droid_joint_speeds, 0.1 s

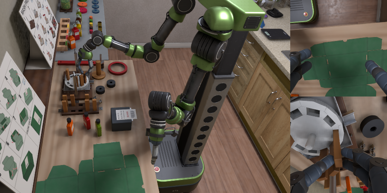R joints 4 16 96 10 -69 -158, 641 -187 127, 9 39 -91, -96 29 3, 10, tips 0 -15 145, 12 13 147, -12 13 147. L joints 42 10 135 -25 -110 -158, 342 510 263, 0 0 -100, 17 99 0, 90, tips 0 54 145, 12 -53 147, -12 -53 147. Torso joints 687. Base. Camera 550 1103 1170, -17 -70 -69, -98 15 9

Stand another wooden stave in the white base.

[0.03, 0.08, 0.08, 0.05, -0.21, -0.02, 0.87, 0.000, -0.012, 0.000, 0.000, 0.016, 0.001, 0.000, 0.017, 0.001, 0.00, 0.00, 0.00, 0.00, 0.00, 0.00, 0.29, 0.000, 0.000, 0.000, 0.000, 0.000, 0.000, 0.000, 0.000, 0.000, 0.000, 0.000, 0.000, 0.00]
